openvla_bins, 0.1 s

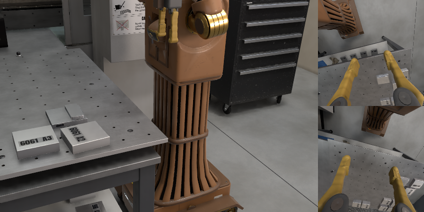R -205 -426 1398, -3 90 43, 44 40 -81, 100. L 26 -225 1154, -3 90 43, 44 40 -80, 65. Camera 511, 3 -90 -43

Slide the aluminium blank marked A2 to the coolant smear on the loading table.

122 123 138 128 128 128 255 117 137 117 126 122 130 108
